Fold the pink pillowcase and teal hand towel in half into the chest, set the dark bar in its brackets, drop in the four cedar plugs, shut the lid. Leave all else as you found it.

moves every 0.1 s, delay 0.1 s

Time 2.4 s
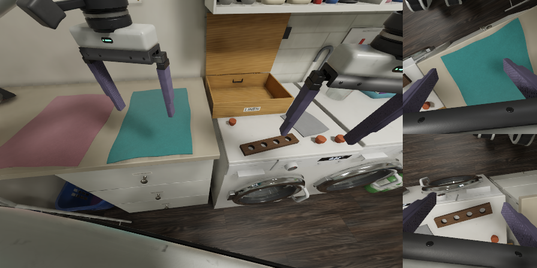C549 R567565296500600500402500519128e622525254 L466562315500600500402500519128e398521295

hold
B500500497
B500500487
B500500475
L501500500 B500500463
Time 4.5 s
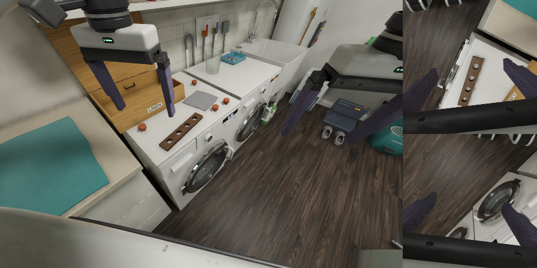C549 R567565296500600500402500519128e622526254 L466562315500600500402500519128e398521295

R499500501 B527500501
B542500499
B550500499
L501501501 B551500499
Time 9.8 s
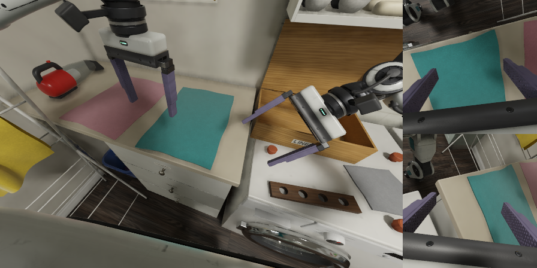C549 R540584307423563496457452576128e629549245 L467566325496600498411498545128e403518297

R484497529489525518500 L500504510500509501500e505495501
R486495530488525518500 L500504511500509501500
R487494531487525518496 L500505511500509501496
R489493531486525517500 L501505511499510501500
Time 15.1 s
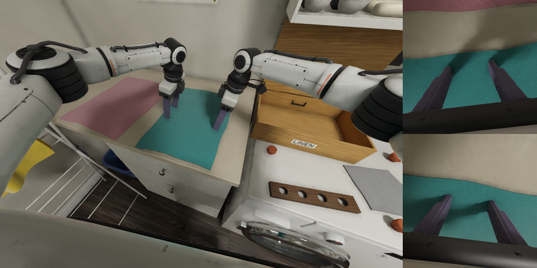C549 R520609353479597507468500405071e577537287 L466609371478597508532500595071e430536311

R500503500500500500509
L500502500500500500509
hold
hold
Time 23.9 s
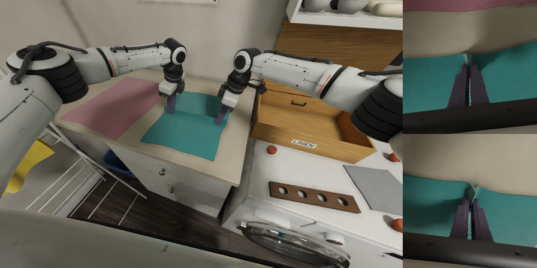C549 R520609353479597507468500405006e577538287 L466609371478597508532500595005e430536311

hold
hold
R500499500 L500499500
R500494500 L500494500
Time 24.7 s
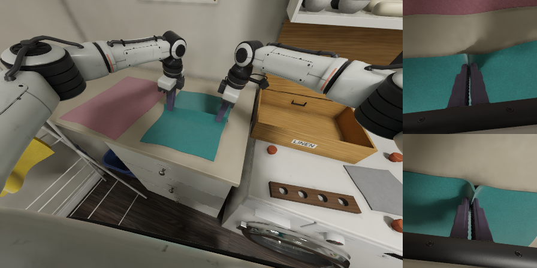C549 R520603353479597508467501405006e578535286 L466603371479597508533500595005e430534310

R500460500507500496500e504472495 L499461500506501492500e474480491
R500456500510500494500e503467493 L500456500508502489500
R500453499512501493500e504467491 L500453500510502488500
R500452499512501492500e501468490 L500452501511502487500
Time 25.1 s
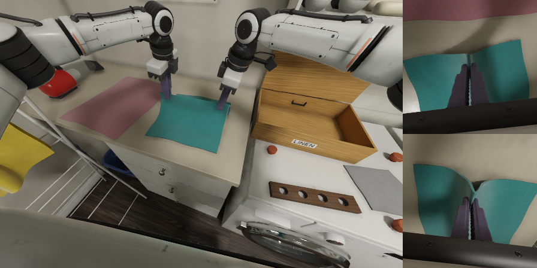C549 R520586353485597519468513406005e579523284 L466586371490598517533487593005e419526307

R501452500512500492500e498469490 L501452500511502487500
R503454500512500492500e499471488 L503454500510501487500
R511460500512500493500e507475486 L510460499510501488500
R521468501512500494500 L520468497510502489500
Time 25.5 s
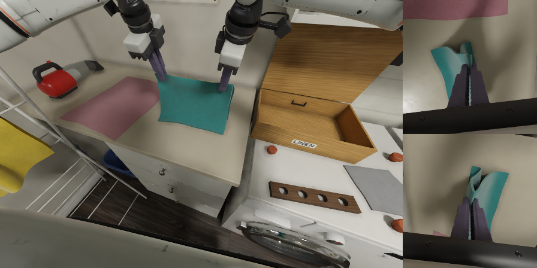C549 R520565352497593537470534411005e580509279 L466565371510594533531466589005e406521300

R533478502511499495500 L531477496510502490500
R541486501510498496500 L539485495509501491500
R547490501510498496500e539498478 L545490494509501492500
R549492501509498495500e538500476 L548491494509501493500
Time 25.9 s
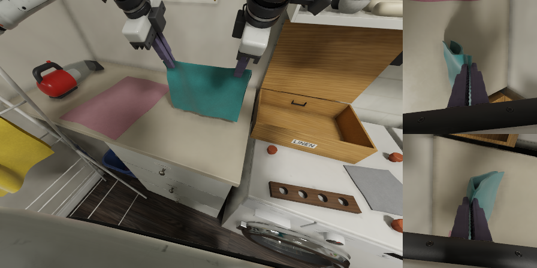C549 R533554353502585552474551418005e591504272 L479554369525586545526449582005e404520298

R549492501509498495500e538503475 L548491493509501493500
R550493501509498496500e537507474 L547491493509501492500
R549492501510497496500e535509472 L547492493509500492500
R549492501510498495500 L547492493509500492500
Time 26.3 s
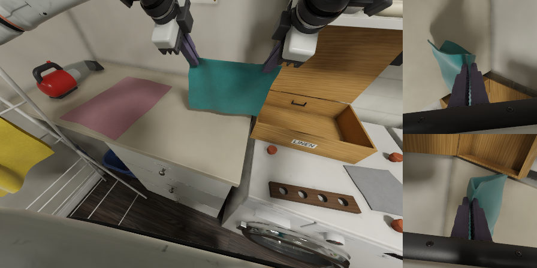C549 R555551353505577564481563425005e608506261 L500550366534576555521436574005e410519301

R550492500509498495500 L547491493509501492500
R550492501509498496500 L547491493509501492500e524497507
R550491501510498496500 L547491493509501493500e527497507
R549491500510498496500 L545491493509501493500e529499507
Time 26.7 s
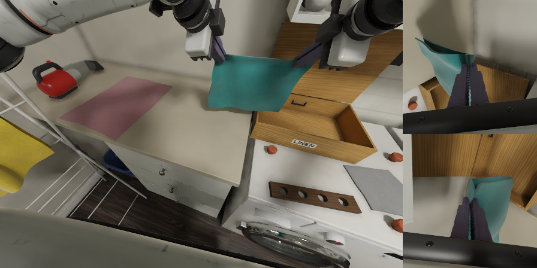C549 R577547353507567574488574434005e622512248 L521546362543564564514425565005e420517304

R544492500509498496500 L540492494508500493500e525499505
R538494501508499496500 L534494495507500494500
R528496501506500497500 L524495497506500496500
R518497501503500498500 L513497499504500497500
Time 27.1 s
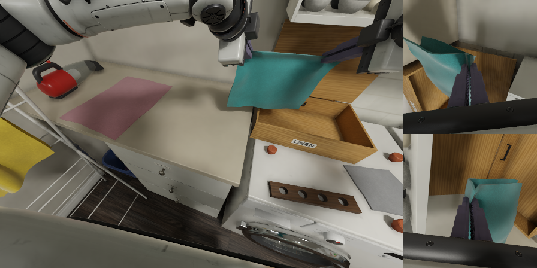C549 R595544353507556583494583445005e630519235 L539542359549552570507417556005e432517307

R509498501 L505499500
hold
hold
hold
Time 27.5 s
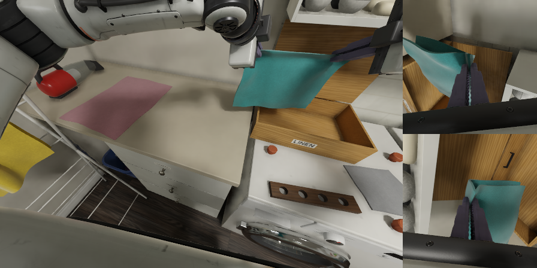C549 R600543353507554584496584447005e632521232 L544541358551548571505416553005e435517307

hold
B500500494
B500500480
R503500500501501500500 B500500462
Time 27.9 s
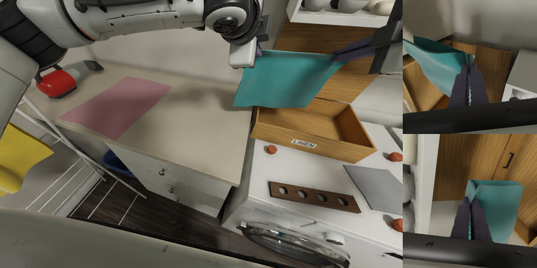C549 R600543353507554584496584447005e632521232 L544541358551548571505416553005e435517307

R504500499 L499500501 B500500448
B500500441
L498500501 B500500442
B500500451
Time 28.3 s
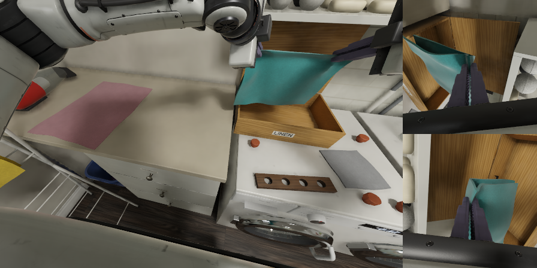C549 R600543353507553585496585447005e632521232 L544541358551548571504416553005e435517307

B500500465
B500500483
R499501502 L495501502
hold
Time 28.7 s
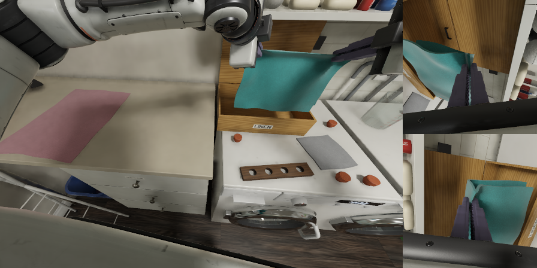C549 R600543353507553585496585448005e632521232 L544541358551548572504415553005e435517308

hold
hold
R500500500500500500500 L500500500500500500500
R500500500 L500500500
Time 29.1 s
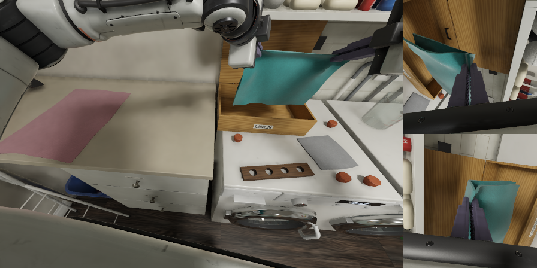C549 R599543353507553585496585447005e632521232 L544541358551548572504415553005e435517307

hold
hold
hold
hold
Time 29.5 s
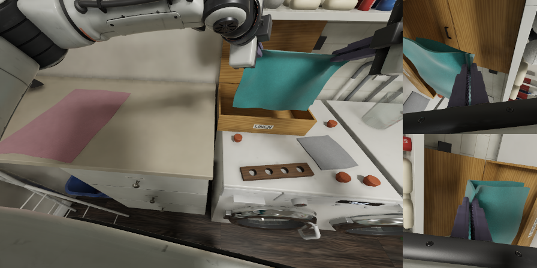C549 R599543353507553585497585447005e632521232 L544541358552548571504416554005e435518307

hold
R501503506 L498503506501500501500
R501506512501501500500 L499506513502500501500
R502511522503501500500 L500512523503500500500
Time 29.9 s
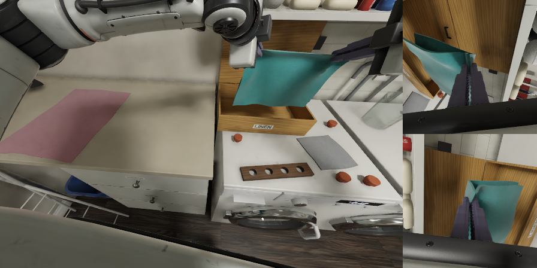C549 R600543354507553585497585447005e632521233 L544541359552547571504415553005e435518308

R503515531504501500500 L501517532504499500500
R504519539505501500500 L502521539505499500500
R505522544506501500500 L502523544506500500500
R505523546506501500500e487508530 L501523546506500500500e509518504
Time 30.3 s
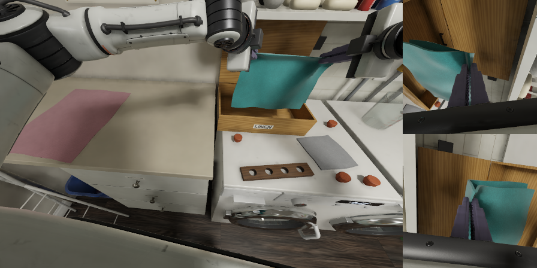C549 R601549366507549587497587452005e629523240 L545548371551543574503413549005e437524309

R505522546506501500500 L501523546507500500500e511517503
R505521545506501500500 L501523545507499500500
R505522544506501500500 L501524545506499501500
R505522543506501500500 L501523544506499501500
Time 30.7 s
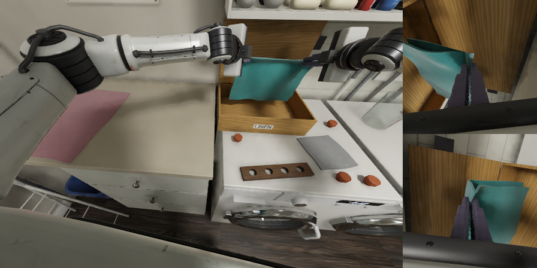C549 R603559386507542591498591459005e623528254 L547557391552537577503409541005e442532311

R505521541506501500500 L500522541506499500500
R504519533505501500500 L500521534505499500500
R503517524 L499519525
R502515513500501501500 L498516513500499501500
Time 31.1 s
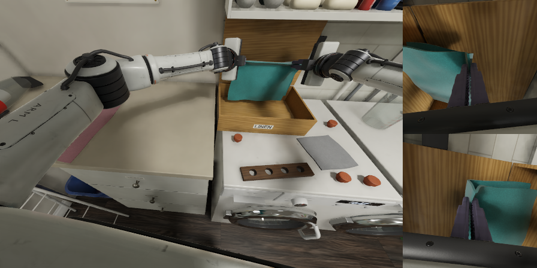C549 R604568402507535593498594465005e614535266 L549566407552531580503406535005e453540310

R501514503498501501500 L497515504498500501500
R501517495494501501500 L496518495494500501500
R500522488490501501500 L496523488491499501500
R499526481486501501500e501487498 L495527482487499502500
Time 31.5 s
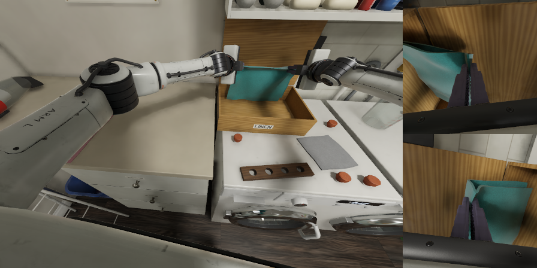C549 R605575405507539592497592461005e611537269 L549573409552535578503408539005e456543310

R499530475483501501500e502488497 L495531476483500502500
R499532472481501502500e502492497 L494533472481500503500e492494502
R498533471480501502500e500495499 L494535471480500503500
R498532470480501502500e499497501 L494533471480500503500
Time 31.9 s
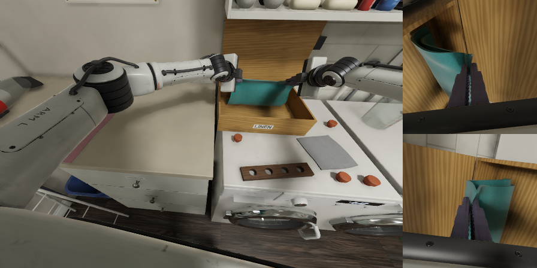C549 R604587395507558581496581442005e612533268 L548586399551552569505419558005e453542310

R497532469480501502500 L494533471480500503500
R497532469480501502500 L494532471480499502500
R498531470480501501500 L494532470480500502500
R497530470480500501500 L494531470480500503500
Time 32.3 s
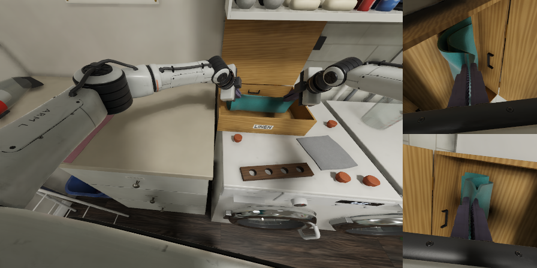C549 R603601381505579561493562422005e612533268 L547599386549571551506439579004e452544310

R497529470480500502500 L494530471480500503500
R498526473481501502500 L494528473482500503500
R498523477484501501500 L495523476485500502500
R499516483489501500500 L495517483489500502500
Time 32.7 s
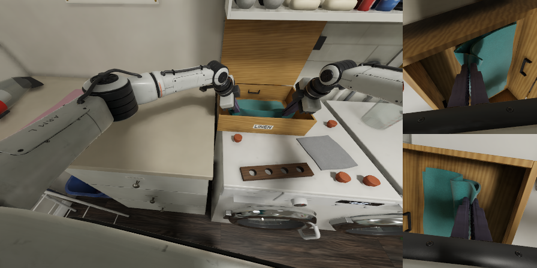C549 R602614368502594535492535407005e608537271 L546613373547584527508465593004e454550310

R499510489493501500500 L496512489492500501500
R500506494495500500500
L497503498
R499501499
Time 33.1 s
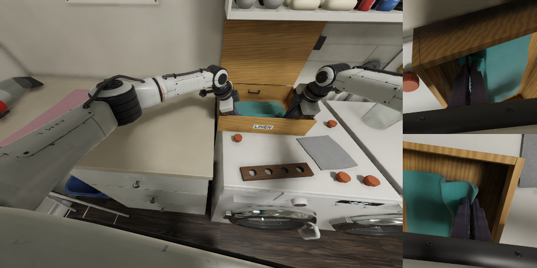C549 R601618364502596527492527404005e607538273 L545616369547586520508473596004e455551309

hold
hold
hold
R500501500499501500519 L498501500499500501520
R500500500 L500500500
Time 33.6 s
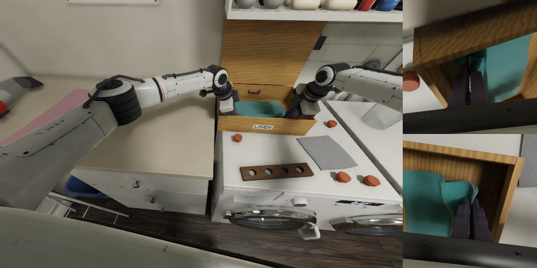C549 R601618364502596526492526404005e607538273 L545616369547586520508473596004e455551309

L500499499
R500499500 L499499499
R497495500500500500500 L500496500
R498491500e500492500 L500491500
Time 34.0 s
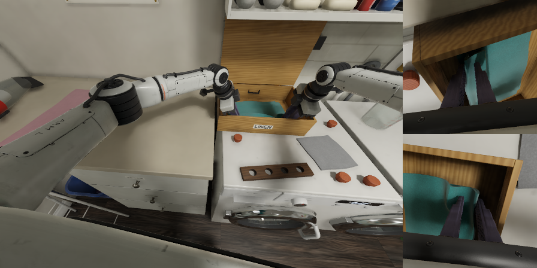C549 R602618364502597526491526404024e607538273 L545615369546587520509474596025e455550309

R499485500e499488500 L500483499
R498478501 L499477500e498484502
R498470500 L496470500500500502500
R497465498499500501506 L491466500499500503504
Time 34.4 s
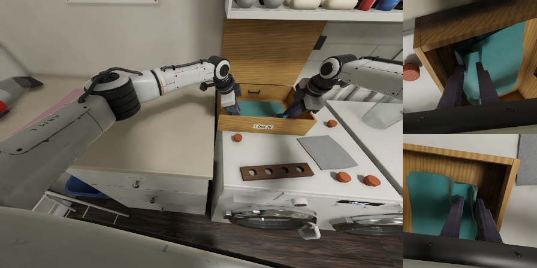C549 R601611364502597526491526404024e607533272 L546608369546587519509474596024e455546310

R492466494497500503500 L481470499498499504500
R485469490496501504515 L469476499499499506511
R476474484495501504500 L458485498499500507500
R469479478495500505509 L450492497498500508515
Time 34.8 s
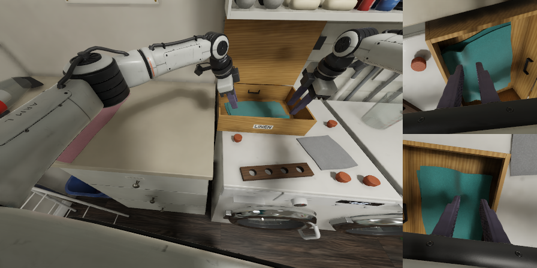C549 R598596361499597523490523403039e607527271 L537595368540590519509475596026e450538311

R463484474495500506500 L446496496497500508500e467489500
R461487471494501506509e504487492 L445498496498500508507e465489499
R459488470494501506500 L444499496498500509500e467492496
R458488471494501506509 L443499496498499509506e469493495
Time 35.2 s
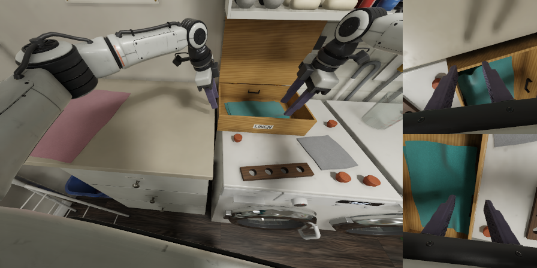C549 R582588350491598516488515402057e609522268 L514592367529594517512479597048e434533311

R459488471494501506500 L444499496498499509500e469494493
R460488471494500506504 L444499497497500509506e472495492
R463489474495500505500 L444498497497500509500e475495492
R469491478495500505500 L444498497498499509506e475495491
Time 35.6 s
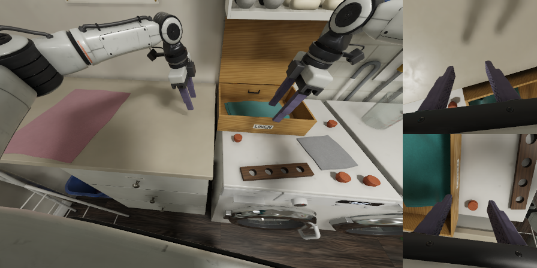C549 R564583338483598508486506401070e610518266 L489592366517598515513483598060e420531308

R478493484496500504500 L444498496498499509500e474496489
R486496491 L444498496498500508506e475497489
R493499496499500501500 L444498497498500508500e476497488
L444498497498499509506e479497488
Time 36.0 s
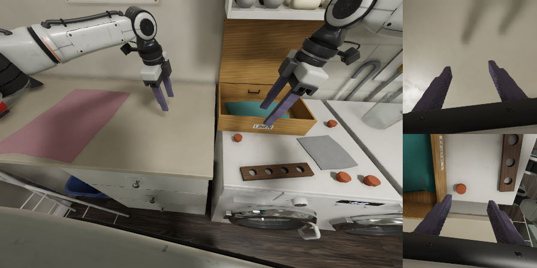C549 R554579330479598503485500401070e609516265 L464591364504599512515487598072e408529303

L444498497498499509500e481496488
R501500500 L444497497498499509507
L444497496498499509500
L444497496498500509506
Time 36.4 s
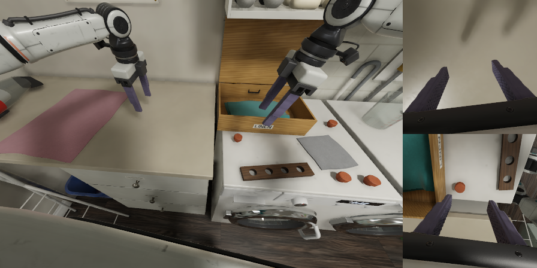C549 R553579330478598503485500401070e609516265 L439589363491599510515492599085e398527297

L444498497498500509500
L444498497498499509506
L444497497498499508500e486498487
L445497497499499508503e487497488
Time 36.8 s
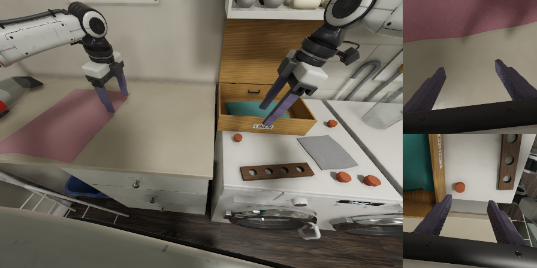C549 R553579330478598503485500401070e609516265 L411588361477597506515497599097e389528290

R500500500 L451497497499499508500
L459498497499500507500
L470498498499500505500
L481498499499500504500
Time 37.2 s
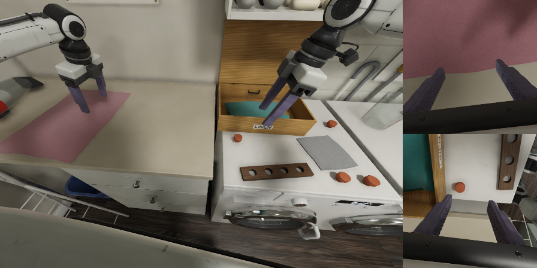C549 R553580330478598503485500401070e609516265 L392588360468595505515500599100e386529287

L492499500500500502500
hold
L500500500
hold
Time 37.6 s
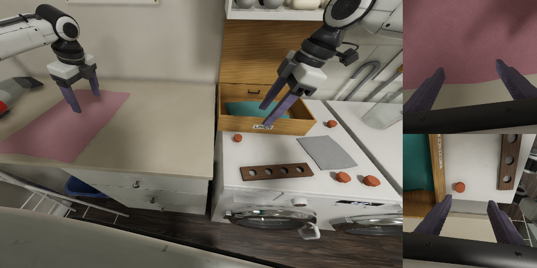C549 R553580330478598503485500401070e609516265 L387587360465594504514501599100e385529286

L500501500
L500506500
L499514500
L497525500
L497533500
